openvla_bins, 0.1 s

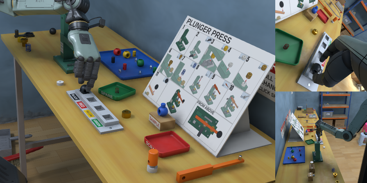R -170 -29 1448, -19 92 34, 45 39 -81, 25, tips 20 25 149, 20 86 150, 8 52 89, -13 48 79. Camera 623, 6 -91 -40

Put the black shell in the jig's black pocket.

128 128 128 134 133 117 56 128 128 128 128 128 128 128 128 128 128 128 128
